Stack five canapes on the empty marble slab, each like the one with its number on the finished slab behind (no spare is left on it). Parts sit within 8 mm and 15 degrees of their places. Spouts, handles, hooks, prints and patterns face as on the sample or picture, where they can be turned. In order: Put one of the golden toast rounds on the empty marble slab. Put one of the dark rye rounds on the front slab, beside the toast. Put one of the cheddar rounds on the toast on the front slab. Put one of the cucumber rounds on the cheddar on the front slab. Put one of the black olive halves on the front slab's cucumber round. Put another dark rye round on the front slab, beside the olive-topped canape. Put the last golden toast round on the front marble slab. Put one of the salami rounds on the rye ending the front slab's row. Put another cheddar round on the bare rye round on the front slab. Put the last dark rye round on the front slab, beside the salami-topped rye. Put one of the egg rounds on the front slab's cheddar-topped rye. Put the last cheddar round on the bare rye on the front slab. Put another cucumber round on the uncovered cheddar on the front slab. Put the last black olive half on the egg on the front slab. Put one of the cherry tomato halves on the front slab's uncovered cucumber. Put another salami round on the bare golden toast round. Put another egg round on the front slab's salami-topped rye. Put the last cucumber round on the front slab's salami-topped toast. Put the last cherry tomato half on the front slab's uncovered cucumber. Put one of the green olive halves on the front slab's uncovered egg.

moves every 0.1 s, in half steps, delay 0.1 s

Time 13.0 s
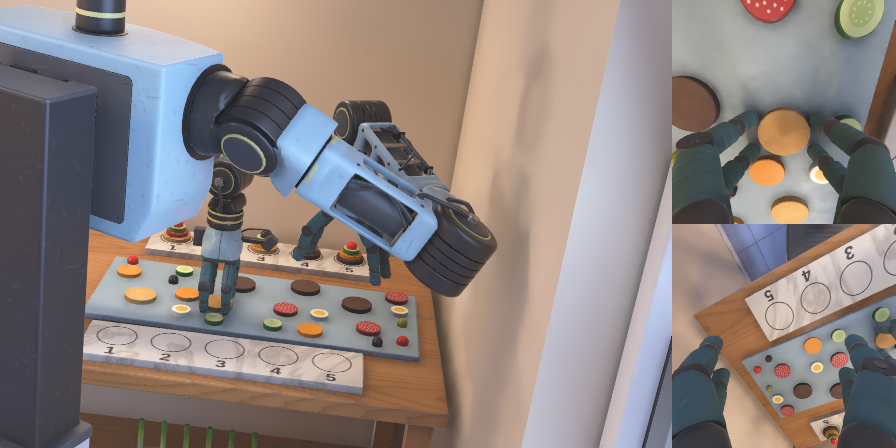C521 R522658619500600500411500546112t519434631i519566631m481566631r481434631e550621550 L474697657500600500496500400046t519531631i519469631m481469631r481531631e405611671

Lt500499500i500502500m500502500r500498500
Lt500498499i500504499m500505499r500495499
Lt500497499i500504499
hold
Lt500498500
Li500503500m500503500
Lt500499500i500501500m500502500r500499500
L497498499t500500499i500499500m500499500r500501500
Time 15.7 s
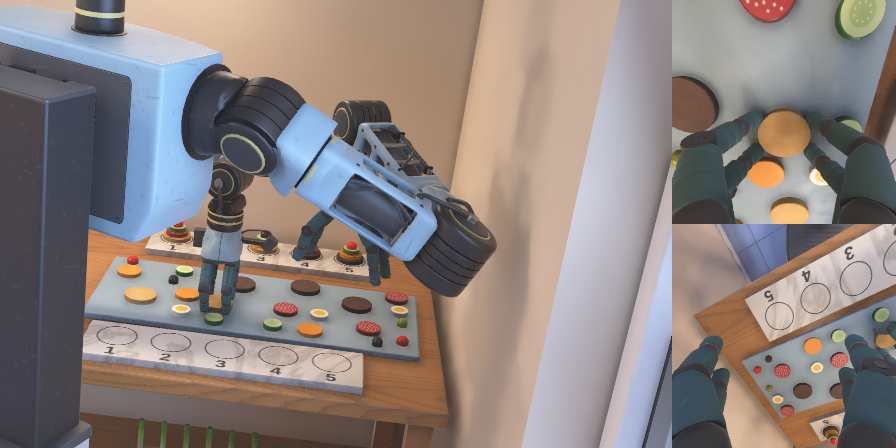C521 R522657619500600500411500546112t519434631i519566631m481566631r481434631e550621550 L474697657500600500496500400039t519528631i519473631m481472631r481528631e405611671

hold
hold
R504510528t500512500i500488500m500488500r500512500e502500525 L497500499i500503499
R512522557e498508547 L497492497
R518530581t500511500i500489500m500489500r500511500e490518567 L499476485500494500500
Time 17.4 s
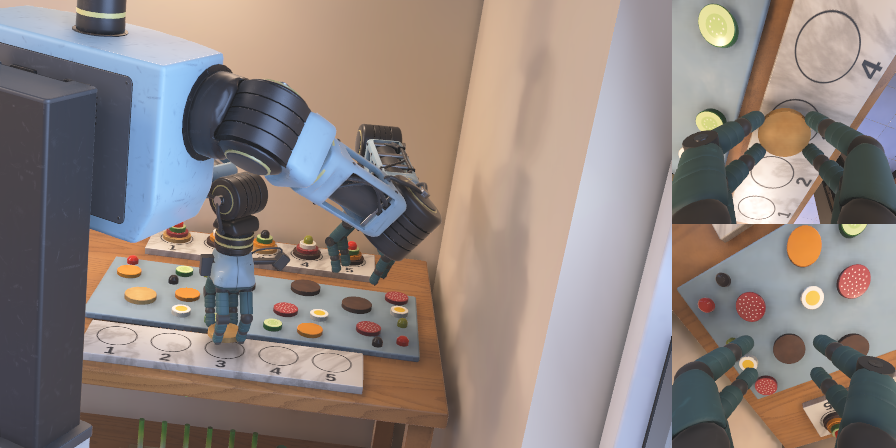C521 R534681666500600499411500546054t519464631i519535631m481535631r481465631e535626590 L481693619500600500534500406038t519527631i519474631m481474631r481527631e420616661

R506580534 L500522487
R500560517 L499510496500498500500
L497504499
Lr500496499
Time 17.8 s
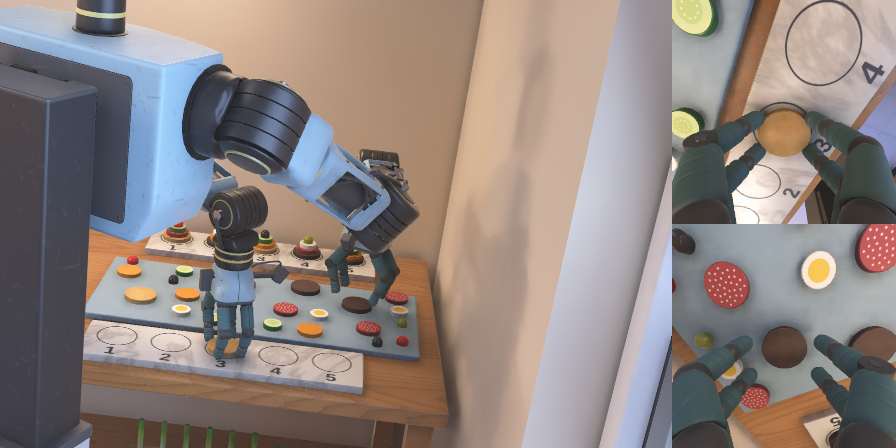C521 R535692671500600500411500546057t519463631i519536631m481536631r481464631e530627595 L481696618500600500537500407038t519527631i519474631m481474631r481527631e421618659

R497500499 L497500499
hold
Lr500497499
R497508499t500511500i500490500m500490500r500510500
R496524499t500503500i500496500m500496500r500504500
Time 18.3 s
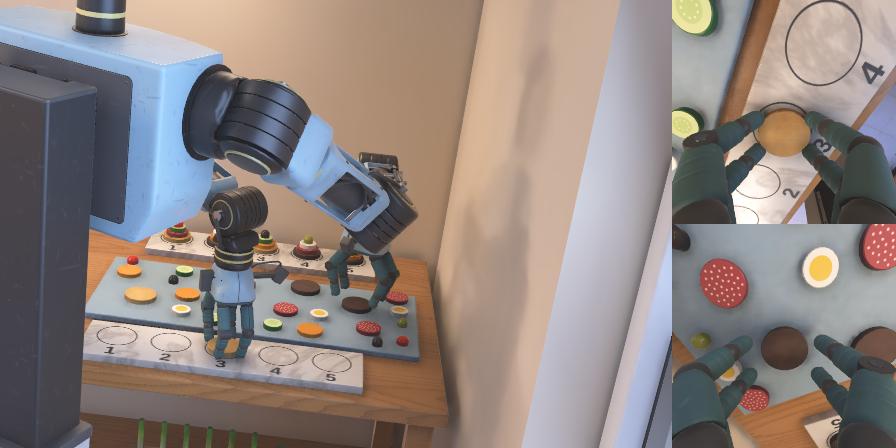C521 R535692671500600500411500546056t519463631i519536631m481536631r481464631e529627595 L481696618500600500537500407037t519527631i519474631m481473631r481527631e421618659

R496532499t500503500i500496500m500496500r500504500
R496526499t500505500i500495500m500495500r500505500
R497514499500500500500t500504499i500495499m500495499r500505499
Rt500504500i500495500m500496500r500505500
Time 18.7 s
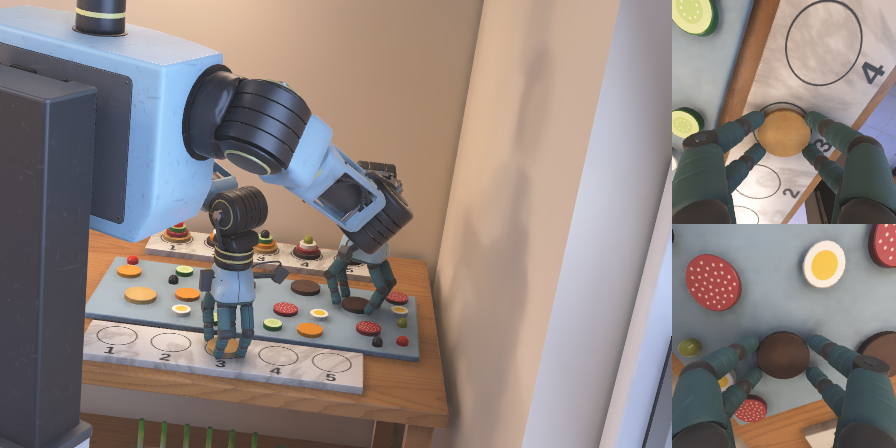C521 R534697671500600500411500546042t519471631i519530631m481529631r481471631e528628596 L481696618500600500537500407038t519527631i519474631m481473631r481527631e421618659

Rt500502500i500495499m500496499r500504499
hold
Rt500502499i500496499m500496499r500504499
Rt500502500
Ri500497500
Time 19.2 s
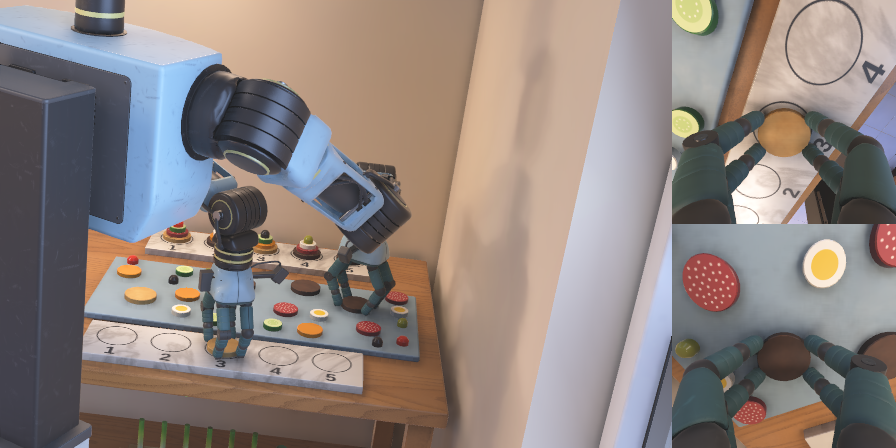C521 R534697671500600500411500546037t519473631i519527631m481527631r481473631e527628596 L481696618500600500537500407037t519527631i519474631m481473631r481527631e421618659

hold
R499502496 Lm500502500r500498500
R499498496 L498498501i500501500m500501500r500499500
R495492493 L498496501t500501500i500499500m500499500r500501500
R490478482 L497488499t500504500i500497500m500497500r500503500
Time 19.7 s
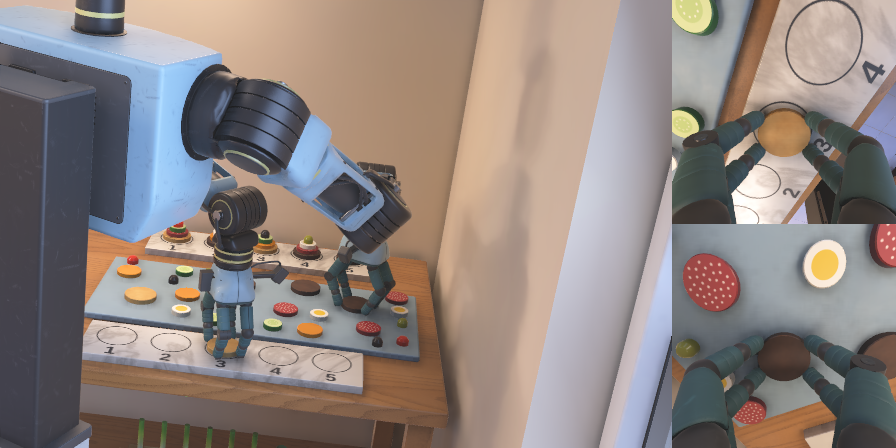C521 R534697671500600500411500546037t519473631i519527631m481527631r481473631e528628596 L481696618500600500537500407038t519527631i519474631m481473631r481527631e421618659

R479462465500498500500 L497480499t500506500i500495500m500495500r500505500
R464456441 L491468512
R449460416500496500500 L483460529500498500500t500502500i500496500
R439468399 L469462558500490500500m500498500
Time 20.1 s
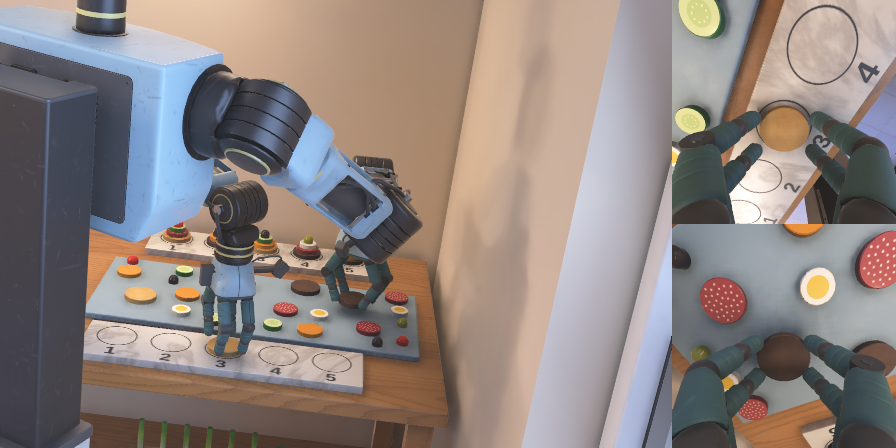C521 R532692667500600500411500545037t519473631i519527631m481527631r481473631e532629590 L481693618500600500537500407047t519532631i519470631m481469631r481531631e421616660

R432476386498496501500 L460470580500480500500r500501500
R428486381498496501500 L454480593500472500500
R426494380 L452488598500470500500
R425502378498496501500 L452496598500470500500
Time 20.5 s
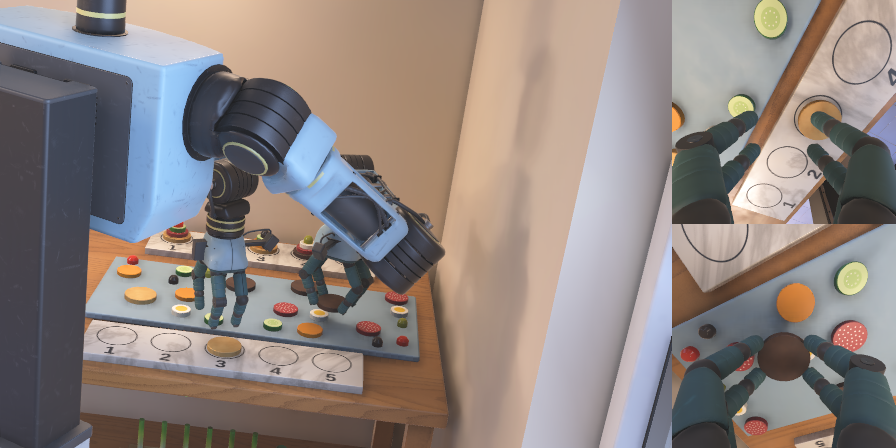C521 R521688649501600501410500544037t519473631i519526631m481527631r481473631e538633574 L475688630500600500545500411049t519533631i519468631m481468631r481532631e411612668

R427510379 L452500598500470500500
R432520386497496503500 L452506598501468502500
R439530399497496503500 L454510597501468502500
R451536422 L456520592501470502500
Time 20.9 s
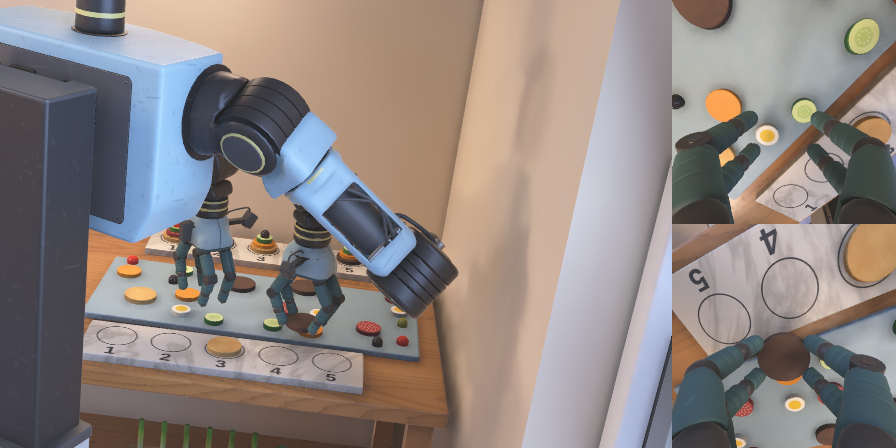C521 R508690626501600501409500541037t519473631i519526631m481527631r481473631e541634556 L466688649500600499563499422049t519533631i519467631m481468631r481532631e396610674

R466536446498498501500 L460528580502474499500
R481528471498498501500 L472524552502482499500
R491520486
hold
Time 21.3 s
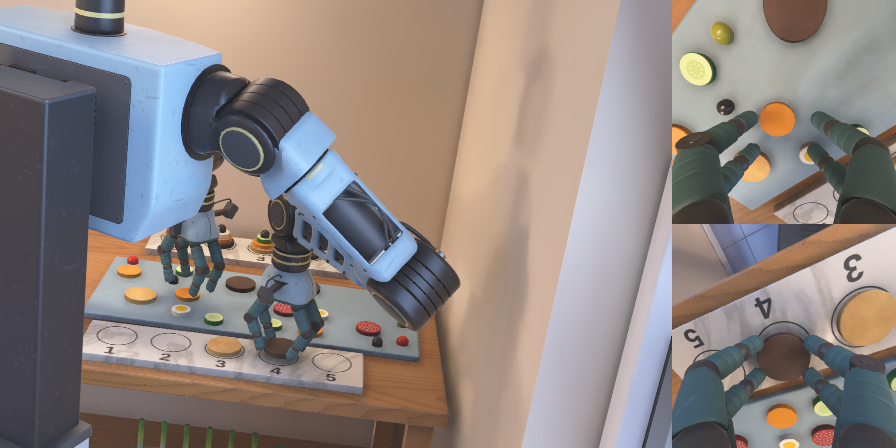C521 R502695618500600500408500540037t519473631i519526631m481527631r481473631e540635551 L460692662500600500573500432049t519533631i519467631m481468631r481532631e389610674

hold
hold
hold
hold
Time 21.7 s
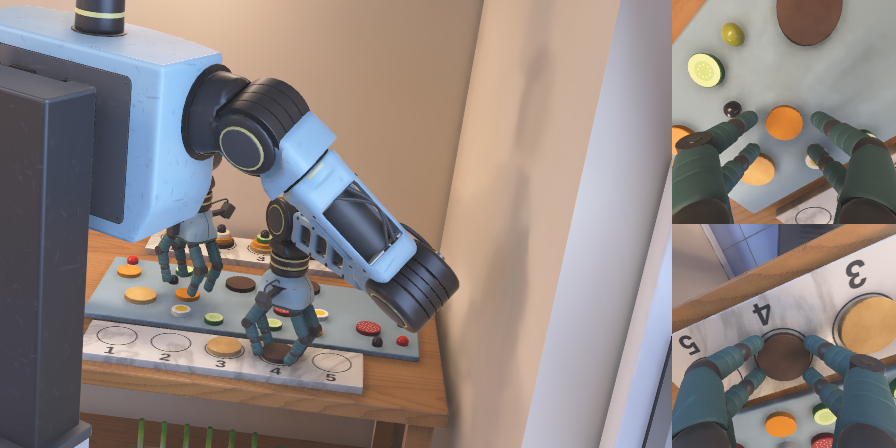C521 R502696617500600500408500540037t519473631i519526631m481527631r481473631e540635551 L460692662500600500574500432049t519533631i519467631m481468631r481532631e389610674

Rt500501500i500499500m500498500r500502500 L500516500t500488500i500512500m500512500r500488500
R499496498t500501500i500501500m500501500r500501500 L500530500
R499490498t500498500i500502500m500502500r500498500 L500532500t500489500i500512500m500511500r500489500
R499478498t500495500i500504500m500504500r500495500 L498520501t500497499i500505499m500504499r500496499
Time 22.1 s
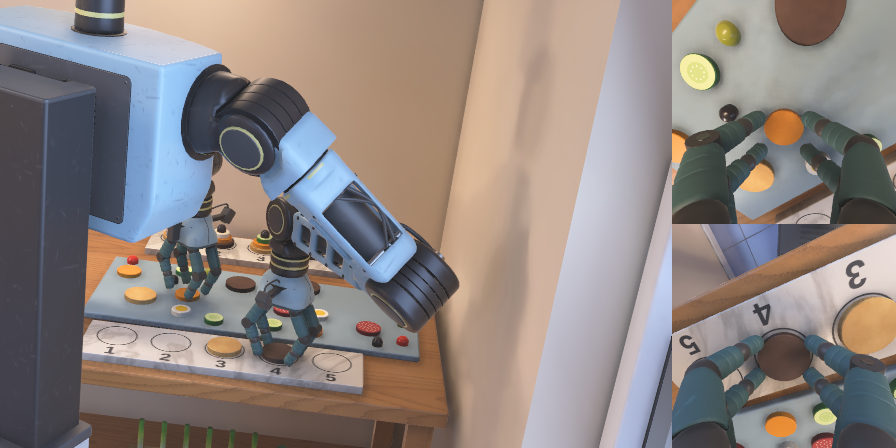C521 R502696617500600500408500540038t519473631i519527631m481528631r481473631e540635551 L460695663500600500574500432030t519523631i519477631m481477631r481523631e390611674

R499460498t500489500i500510500m500510500r500490500 L497508499t500497500i500503500m500503500r500497500
R501442497t500492500i500508500m500508500r500492500 Lt500497499i500503499m500503499r500497499
R505424496500502500500t500495500i500506500
R513412495500504500500
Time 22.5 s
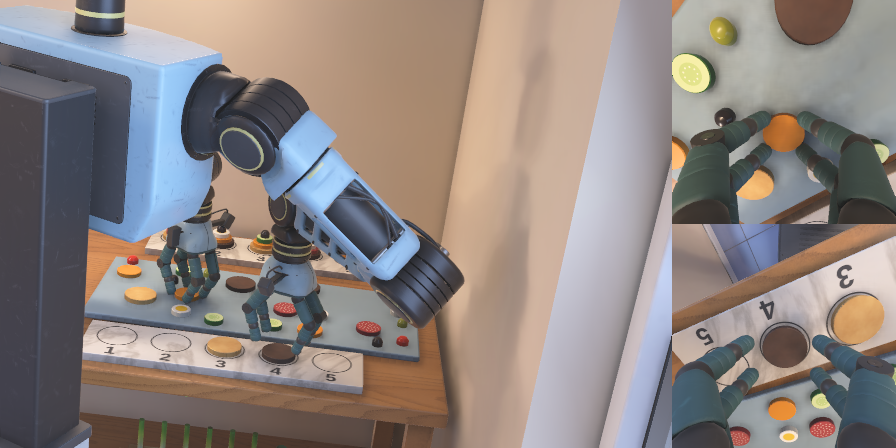C521 R503687617500600500408500540056t519464631i519536631m481536631r481464631e542632551 L460697663500600500574500432023t519519631i519480631m481480631r481520630e390612673

R525410491500506500500
R538414487
R553426481500506500500
R565438475500506500500e526446459
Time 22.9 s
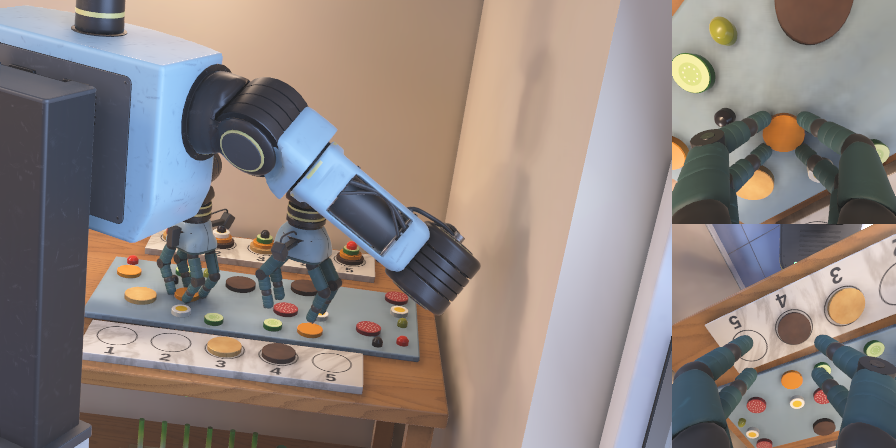C521 R509672615500600501410500543057t519463631i519537631m481537631r481464631e547625549 L460697663500600500574500432023t519519631i519480631m481480630r481520630e390612673

R577452473499506498500e526438448 L499496498
R578464470497506499500 L499488496
R557478480 L504472486
L511458471
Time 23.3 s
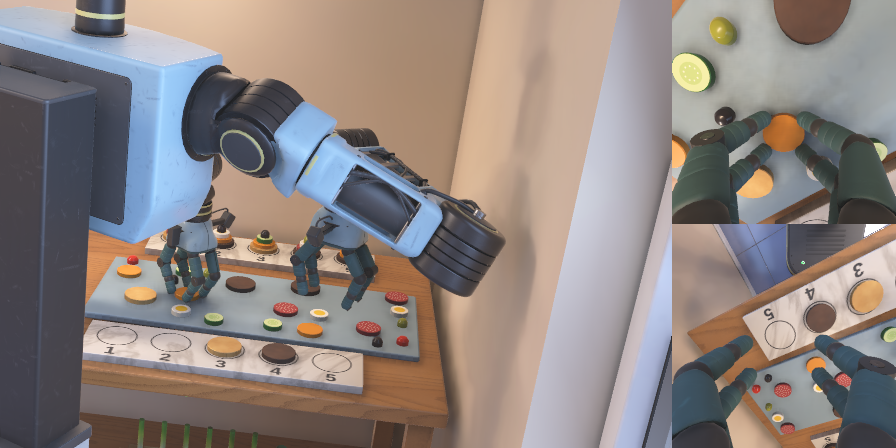C521 R521666611500600500411500546057t519463631i519537631m481537631r481464631e550617542 L461696662500600500574500432023t519519631i519480631m481480630r481520630e390612674

R507496495500500500500 L523450445
L535452420
L544462397
L550474385
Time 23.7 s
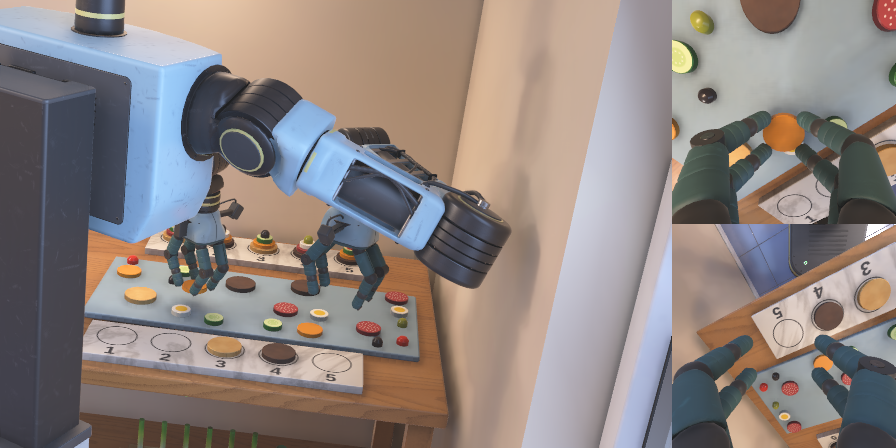C521 R523665610500600500411500546057t519463631i519537631m481537631r481464631e551613539 L466687650500600500574500432023t519519631i519480631m481480630r481520630e397610673

L554488377
L553500375
L550514383
L543526394
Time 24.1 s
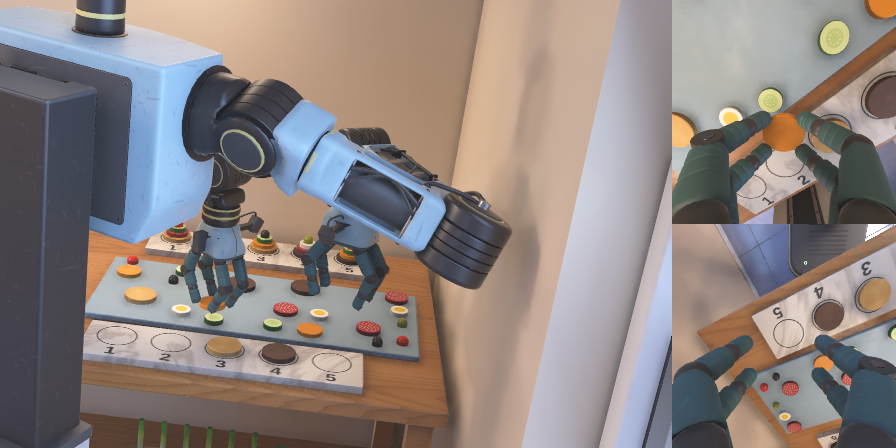C521 R523665610500600500411500546057t519463631i519537631m481537631r481464631e551613539 L475686632500600501574501432023t519519631i519480631m481480630r481520630e408613669

L531534421
L521536446
L509530471
L504520488
